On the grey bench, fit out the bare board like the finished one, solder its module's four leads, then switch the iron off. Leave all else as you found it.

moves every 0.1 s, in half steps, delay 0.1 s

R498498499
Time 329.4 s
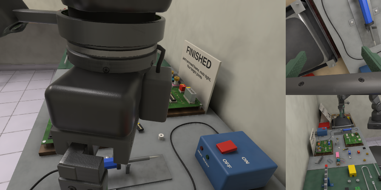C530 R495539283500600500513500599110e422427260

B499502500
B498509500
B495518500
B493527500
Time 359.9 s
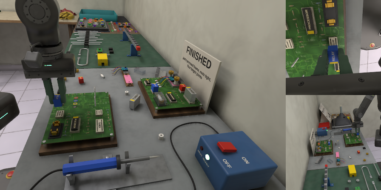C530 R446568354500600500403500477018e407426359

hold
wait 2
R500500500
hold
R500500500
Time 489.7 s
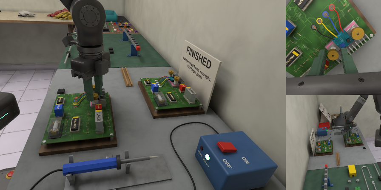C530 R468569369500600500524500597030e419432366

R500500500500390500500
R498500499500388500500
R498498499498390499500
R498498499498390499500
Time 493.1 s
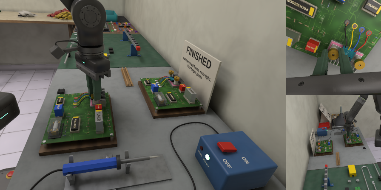C530 R468569369500600500459500591019e419432367

R497498501500610500500
R497498501500610500500
R497498501500610500500
R497498501500610500500
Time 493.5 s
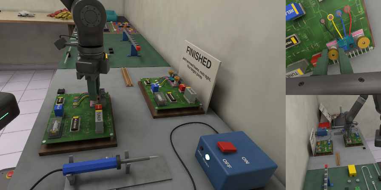C530 R468569369500600500530500595019e419432367

R497498501500610500500
R497498501500610500500
R497498501500610500500
R497498501500610500500
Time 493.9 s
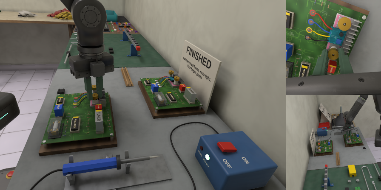C530 R468569369500600500591500541019e419432367

R497498501500612500500
R497498501500612500500
R499498502500610500500
R499498502500610500500
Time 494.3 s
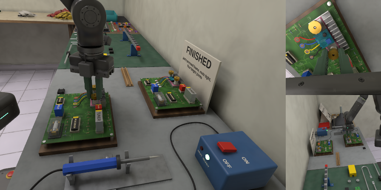C530 R468569369500600500591500458019e419432367

R499498502500602500511
R499498502500564500500
hold
hold
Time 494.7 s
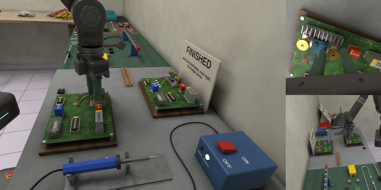C530 R468569369500600500560500420030e419432367

R498498499500500500500
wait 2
R498500499500452500500
R498500499501406498500
R498500499501392498500
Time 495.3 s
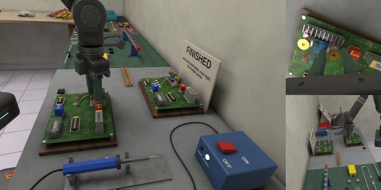C530 R468569369500600500578500437030e419432367

R499498497500390500500
R499498497500390500500
R498500499500390500500
R498500499500390500500
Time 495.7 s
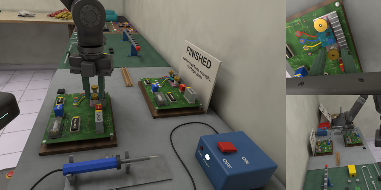C530 R468569369500600500596500527030e419432367

R498498499500390500500
R498498499500390500500
R498498499500390500500
R500500500500390500500
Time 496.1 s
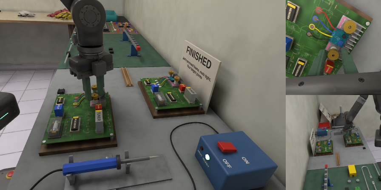C530 R468569369500600500553500585030e419432367

R500500500500390500500
R498500499500388500500
R498498499500388500500
R498498499501390498500
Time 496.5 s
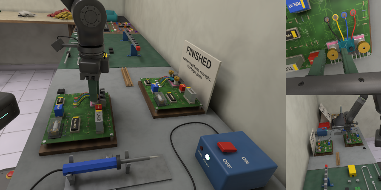C530 R468569369500600500471500596030e419432367

R499498497501390498500
R499500497500390500500
R498500499500390500500
R498498499500390500500
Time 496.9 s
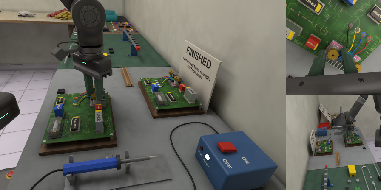C530 R468569369500600500409500542030e419432367

R498498499498390499500
R500500500501390498500
R498500499500390500500
R499498497500390500500
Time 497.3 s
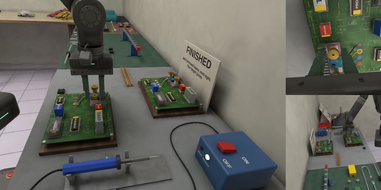C530 R468569369500600500408500460030e419432367

R498498499500390500500
R498498499501390498500
R498500499501398498470
R498500499500436500500
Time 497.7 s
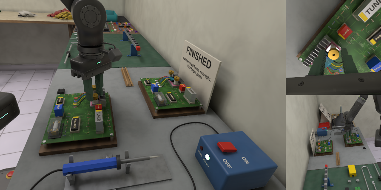C530 R468569369500600500476500403030e419432367

hold
hold
hold
hold
R500498500500546500500
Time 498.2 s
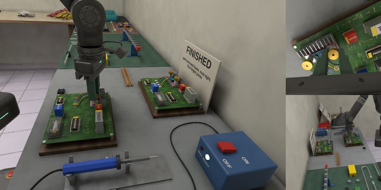C530 R468569369500600500486500401019e419432367

R500498500500594500500
R500498500500610500500
R500498500500610500500
R500498500500610500500
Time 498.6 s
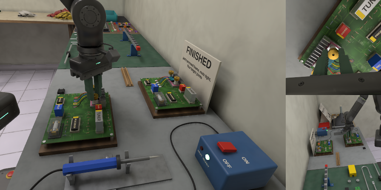C530 R468569369500600500421500439019e419432367

R500498500500610500500
R498498499500610500500
R498498499500610500500
R498498499500610500500
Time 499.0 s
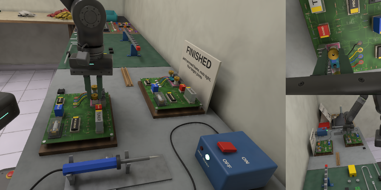C530 R468569369500600500400500508019e419432367

R498498499500610500500
R498498499500610500500
R498498499500610500500
R498498499500612500500
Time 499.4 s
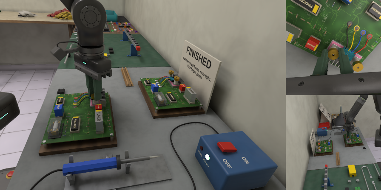C530 R468569369500600500440500580019e419432367

R498498499500612500500
R497498501500610500500
R497498501500610500500
R497498501500610500500
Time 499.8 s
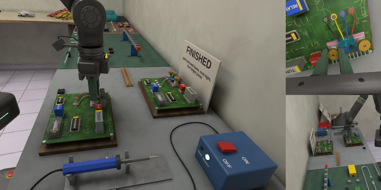C530 R468569369500600500520500598019e419432367

R497498501500610500500
R497498501500610500500
R497498501500610500500
R497498501500610500500
